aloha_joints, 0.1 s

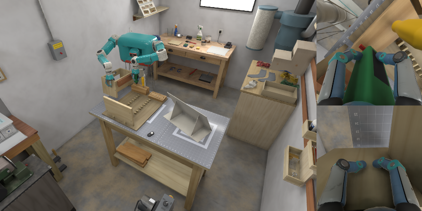R joints 77 16 -60 58 70 -90 17, 558 -46 1114, 7 2 -100, 80 59 7, 21, tips 0 -17 121, 18 0 122, 0 18 123, -19 0 122. L joints 89 51 -90 122 88 -71 -7, 361 142 1123, 2 -2 -100, 11 99 -2, 35, tips 0 25 121, 25 0 122, 0 -23 121, -23 0 121. Torso joints 650. Base. Camera 1813 994 2123, -72 -29 -63, -38 93 0
[1.547, 0.882, -1.575, 2.122, 1.532, -1.246, -0.130, 0.28, 0.000, 0.025, 0.121, 0.025, 0.000, 0.122, 0.000, -0.023, 0.121, -0.023, 0.000, 0.121, 1.340, 0.282, -1.049, 1.015, 1.220, -1.570, 0.296, 0.17, 0.000, -0.017, 0.121, 0.018, 0.000, 0.122, 0.000, 0.018, 0.123, -0.019, 0.000, 0.122, 0.650, 0.000, 0.000, 0.000]

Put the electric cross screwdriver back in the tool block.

[1.546, 0.883, -1.574, 2.135, 1.526, -1.242, -0.118, 0.16, 0.000, -0.006, 0.101, -0.017, 0.000, 0.089, 0.000, 0.016, 0.090, 0.016, 0.000, 0.089, 1.344, 0.282, -1.042, 1.007, 1.233, -1.582, 0.290, 0.05, 0.001, 0.015, 0.093, -0.022, -0.006, 0.079, 0.005, -0.013, 0.103, 0.016, -0.009, 0.096, 0.650, 0.000, 0.000, 0.000]
